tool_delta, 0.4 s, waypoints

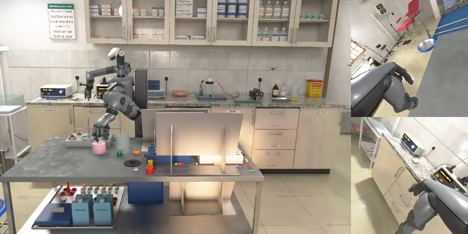R -833 509 2770, 1 100 0, -43 1 90, 96, tips 17 -13 122, 29 106 123, 6 107 125, -18 107 121. L -377 481 1461, 0 100 1, 57 -1 82, 20, tips 17 -20 123, 26 -70 125, 6 -44 75, -13 -40 66. Base. Camera 656, 0 24 97, 100 -2 0

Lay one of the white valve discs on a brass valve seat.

R500500500 L417521549500499472496t500497500i500503500m500500500r500500499 B500500500
